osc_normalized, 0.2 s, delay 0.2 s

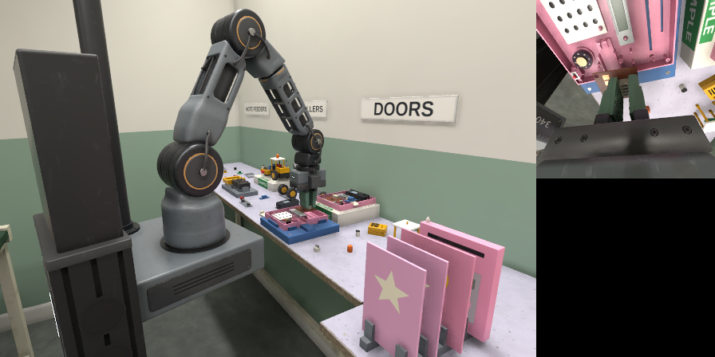R 426 -13 95, 1 -1 -100, 96 -28 1, 12. Base. Camera -227 -613 385, 62 75 -23, 77 -64 -2

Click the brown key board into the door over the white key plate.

[-0.018, 0.152, -0.069, 0.002, 0.002, 0.024, 0.86, 0.000, 0.000, 0.000]
